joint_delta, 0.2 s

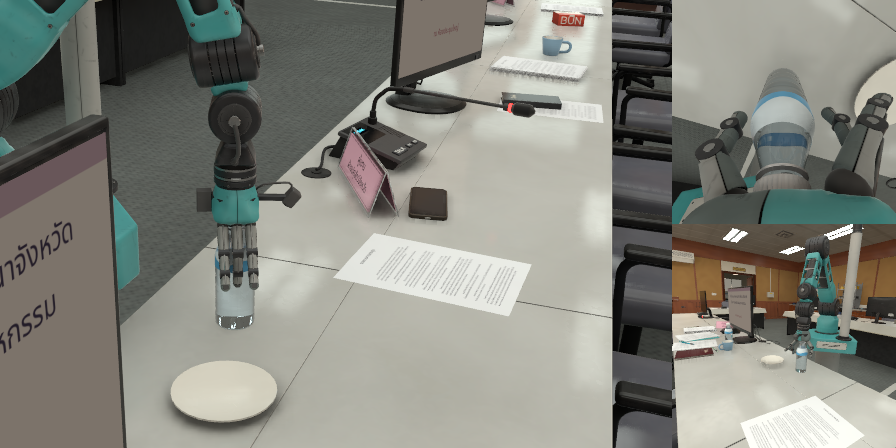R joints -66 37 132 0 11 83, 168 324 98, 1 -1 -100, 95 -30 1, 79, tips 0 -48 122, 19 84 110, 0 46 123, -19 82 112. Camera 1225 -114 650, -80 46 -39, 48 88 5

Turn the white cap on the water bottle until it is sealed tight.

R495519503504481780501t500499500i500503497m500500500r500504496
